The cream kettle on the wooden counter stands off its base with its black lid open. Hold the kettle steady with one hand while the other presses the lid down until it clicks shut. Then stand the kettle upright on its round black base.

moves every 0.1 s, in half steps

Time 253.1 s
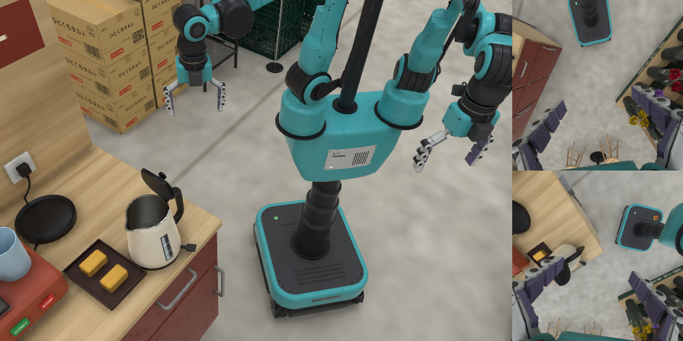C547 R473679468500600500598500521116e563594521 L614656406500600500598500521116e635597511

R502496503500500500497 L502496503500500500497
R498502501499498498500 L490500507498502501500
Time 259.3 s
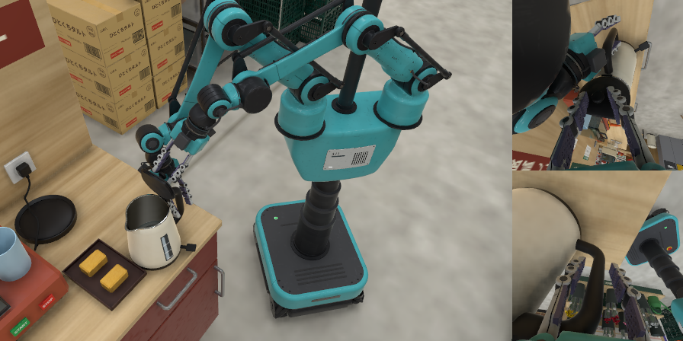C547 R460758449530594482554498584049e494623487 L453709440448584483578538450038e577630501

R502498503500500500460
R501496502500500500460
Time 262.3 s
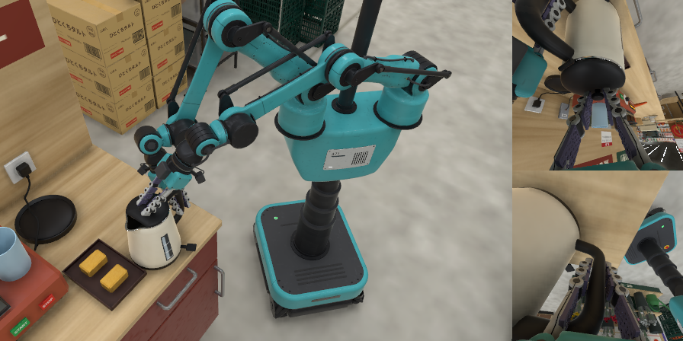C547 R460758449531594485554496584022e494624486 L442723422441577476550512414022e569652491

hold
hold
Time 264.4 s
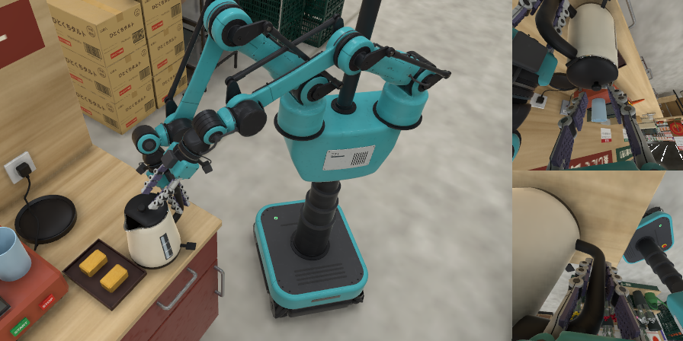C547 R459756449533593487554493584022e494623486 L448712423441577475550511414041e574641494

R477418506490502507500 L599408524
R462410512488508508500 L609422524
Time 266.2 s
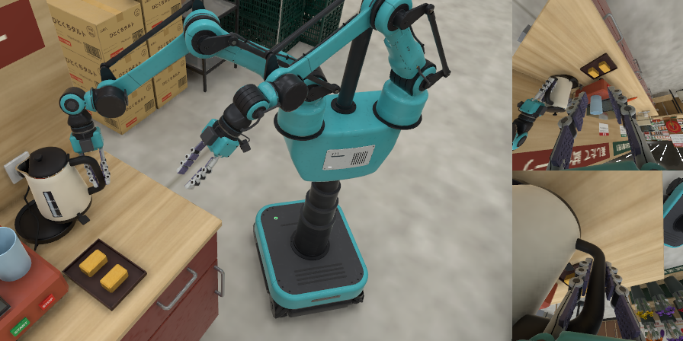C547 R395746462517594469595494531022e478638500 L471698428441577476550511414041e592616501

R471514508
hold
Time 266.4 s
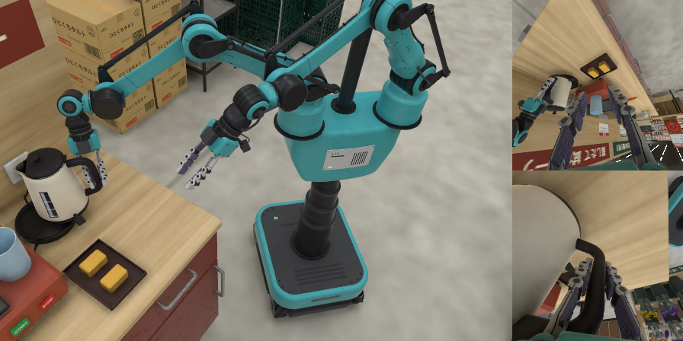C547 R393749462516594468595494530022e476641501 L471698428441577476550511414041e592616501

hold
hold
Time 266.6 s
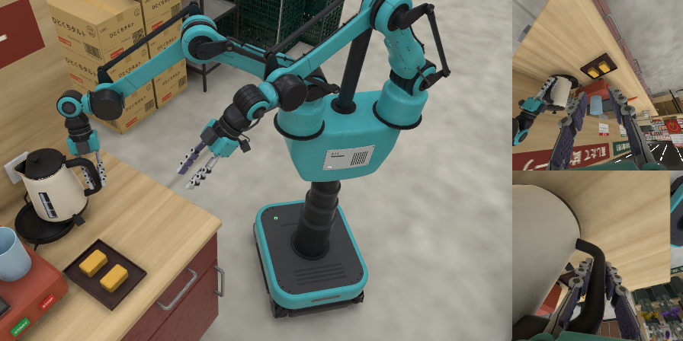C547 R393749462516594468595494530022e475642501 L471698428441577476550511414041e592616501

R501488504497500514500
R501488504496500515500
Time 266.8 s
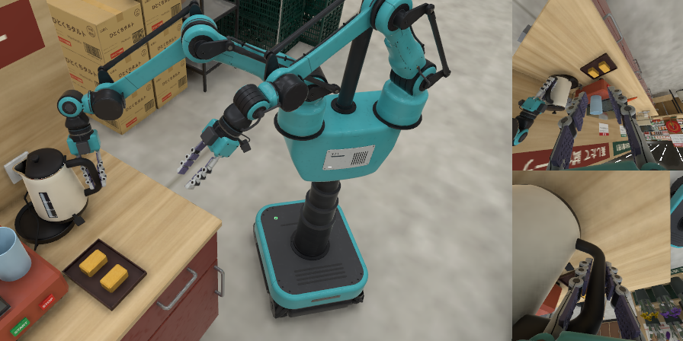C547 R393749462515594468595495530022e476642501 L471698428441577476550511414041e592616501

R499490503496500515500
R500498500494500516500
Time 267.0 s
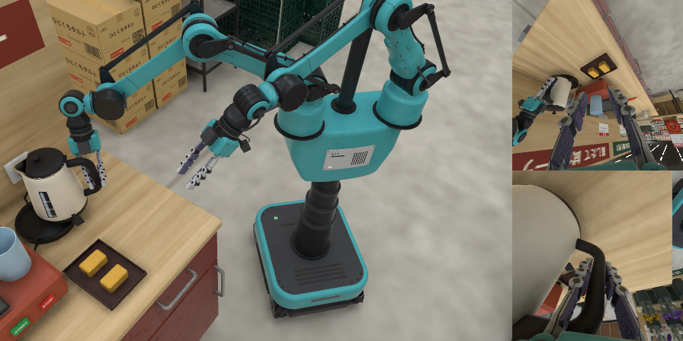C547 R393749462513594468595497530022e476641501 L471698428441577476550511414041e592616501

R495508496492500517500
R489506491
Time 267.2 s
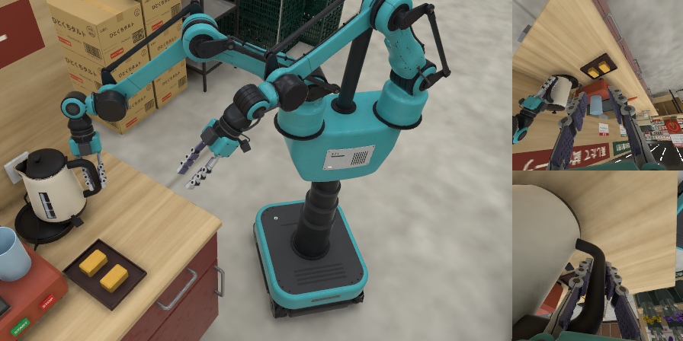C547 R392751461511594466595499530022e476641501 L471698428441577476550511414041e592616501

R481500484
R476492480
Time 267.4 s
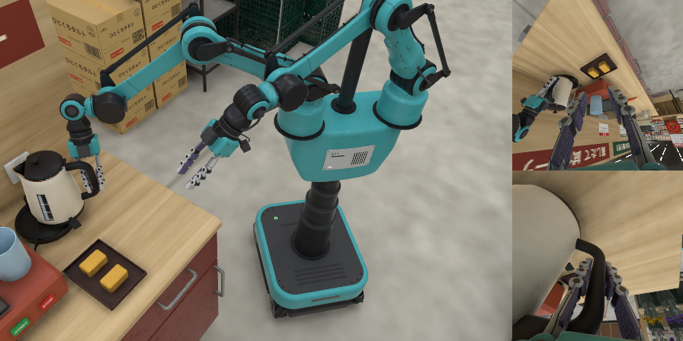C547 R390752460511593466596500530022e475643500 L471698428441577476550511414041e592616501

R475490478
R475488478496500512500
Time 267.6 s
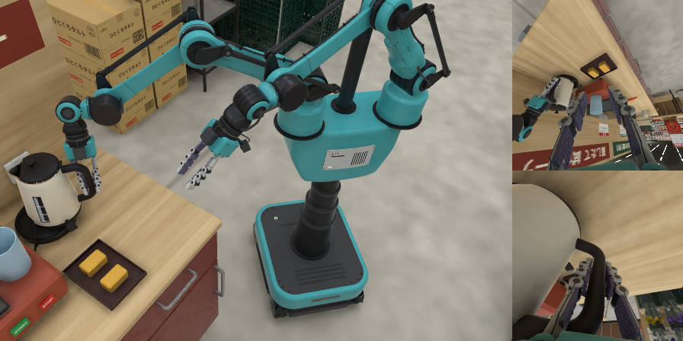C547 R388752458511593466596500530022e474645499 L471698428441577476550511414041e592616501

R475488478
R472486478
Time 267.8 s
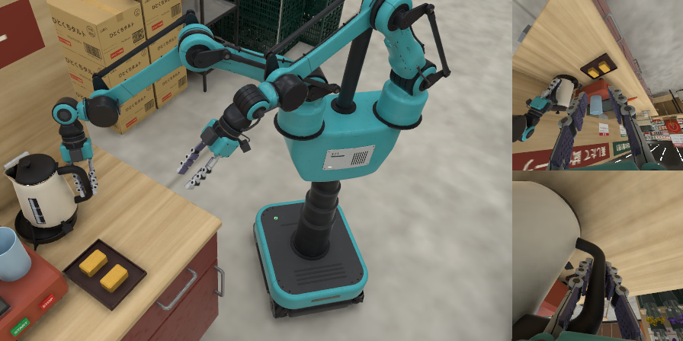C547 R386752456511593466596500530022e473647498 L471698428441577476550511414041e592616501

R472486478
R476488480
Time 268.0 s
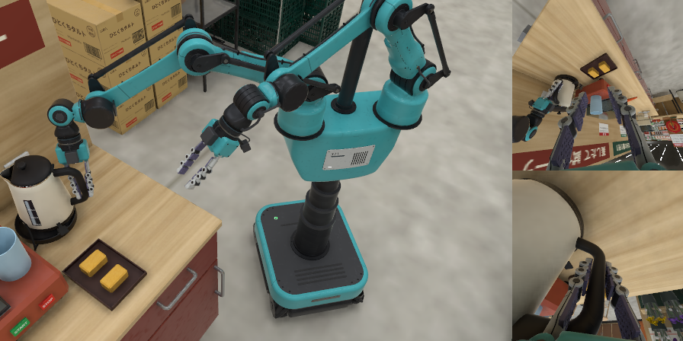C547 R384752454511593466596500530022e473650498 L471698428441577476550511414041e592616501

R483488485
R490488492
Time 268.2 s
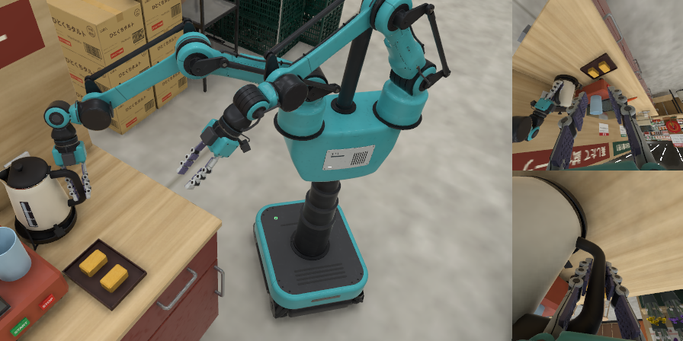C547 R382752452511593466596500529022e472652497 L471698428441577476550511414041e592616501

hold
R498486501
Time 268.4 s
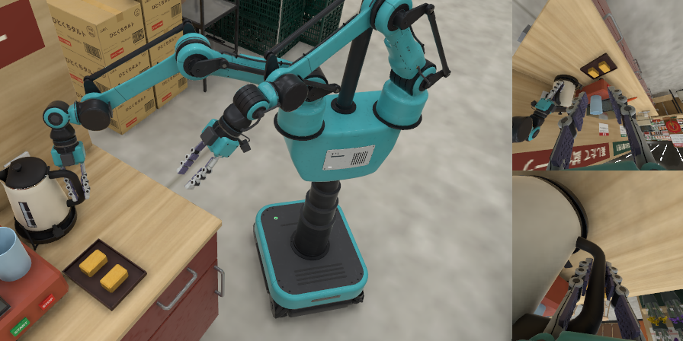C547 R382752452511593466596500529022e472653497 L471698428441577476550511414041e592616501

hold
hold
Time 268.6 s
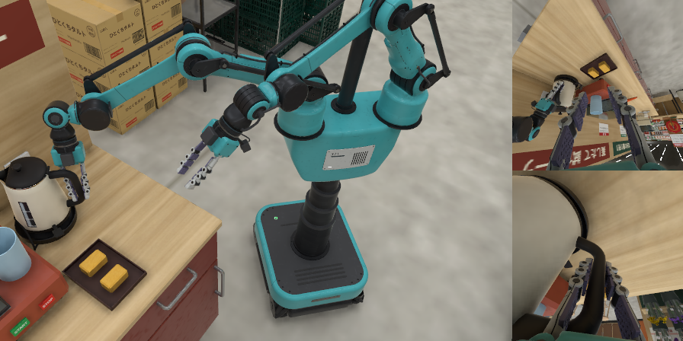C547 R382752452511593466596500529022e472653497 L471698428441577476550511414041e592616501

R501486494495500511500
R503484486495500506500
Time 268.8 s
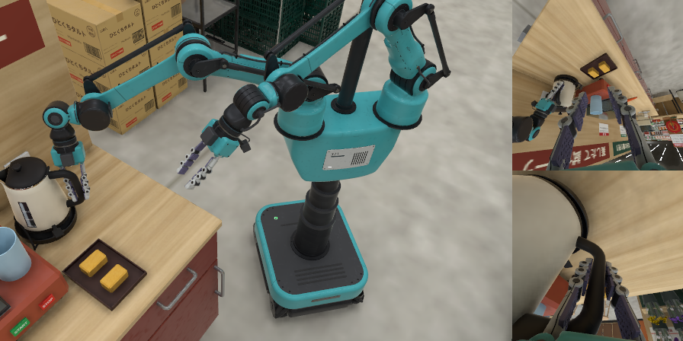C547 R382752451511593465596500529023e472653496 L471698428441577476550511414041e592616501

R501486484493500505500
R502494489
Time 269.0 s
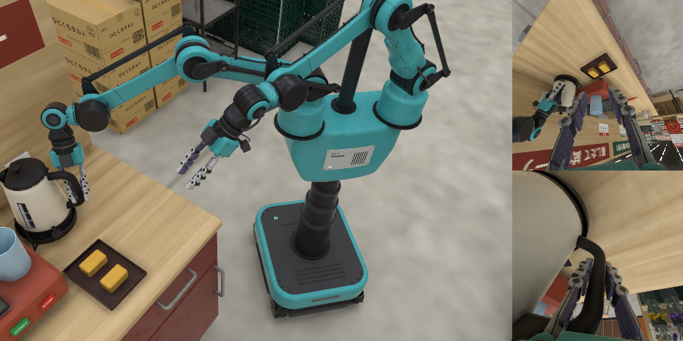C547 R382752449513593464596498529023e471655496 L471698428441577476550511414041e592616501

R501500494
R500502500
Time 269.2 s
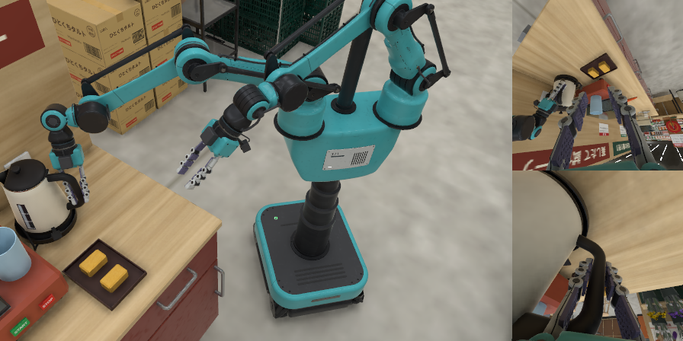C547 R382753449513592464596498529023e471656496 L471698428441577476550511414041e592616501

R501502502499498503500
R502500503501498497500
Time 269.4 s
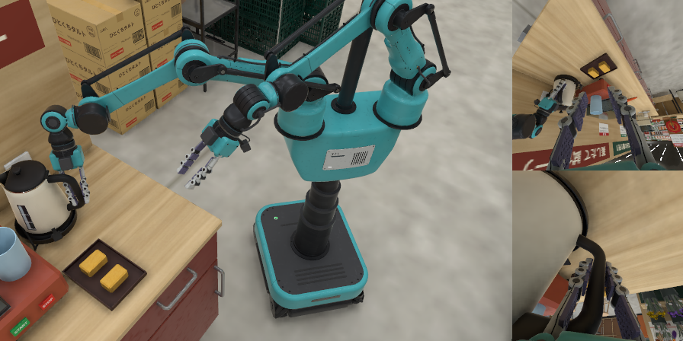C547 R382754449515592464596496529022e470657496 L471698428441577476550511414041e592616501

R501498504501500497500
R502496503
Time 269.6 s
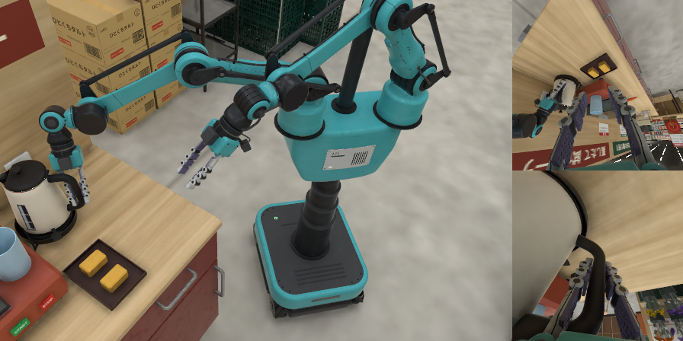C547 R382754449516592464595495529022e470659496 L471698428441577476550511414041e592616501

hold
hold
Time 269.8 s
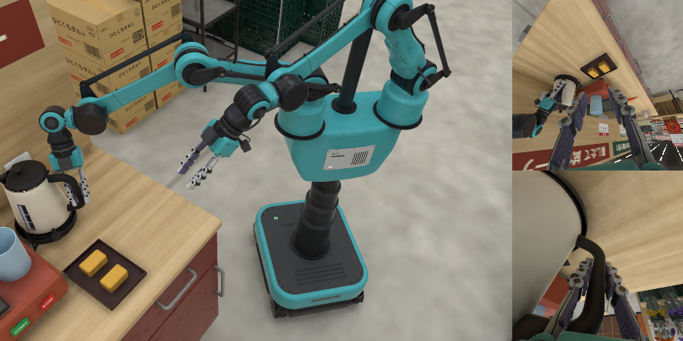C547 R382754449515592464596495529022e470659496 L471698428441577476550511414041e592616501

hold
R499490503498500508500
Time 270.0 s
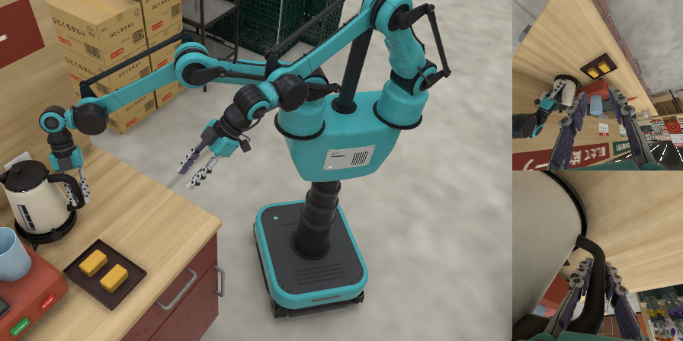C547 R382754449515592464596495529022e470659496 L471698428441577476550511414041e592616501

R499486503497498514500
R499482503497496517500
